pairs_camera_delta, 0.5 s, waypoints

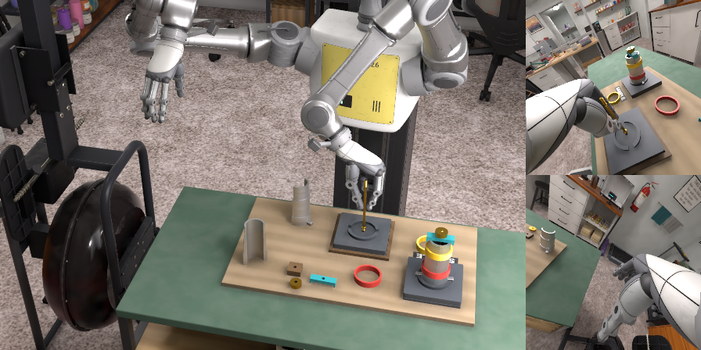R -218 -167 1813, 1 82 58, -40 53 -74, 104, tips 9 -10 133, 25 112 135, 7 113 135, -11 113 131. L 231 65 1740, 3 92 38, -97 -7 23, 0, tips 17 -42 135, 18 -61 135, 7 -48 73, -11 -45 65. Base. Camera 2029, -1 -82 -58

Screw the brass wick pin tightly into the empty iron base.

R: position x=+0 y=+0 z=+0 rotation rx=+0.0 ry=+0.0 rz=+0.1 thumb thumb_x=+0 thumb_y=+0 thumb_z=+0 index index_x=+0 index_y=+0 index_z=+0 | L: position x=+0 y=+5 z=+5 rotation rx=+0.0 ry=+0.1 rz=+0.3 thumb thumb_x=-1 thumb_y=-4 thumb_z=-2 index index_x=+0 index_y=+4 index_z=-1 middle middle_x=+0 middle_y=+0 middle_z=+0 ring ring_x=+0 ring_y=+0 ring_z=-1 | base forward=+0 left=+0 turn_left=+0.0
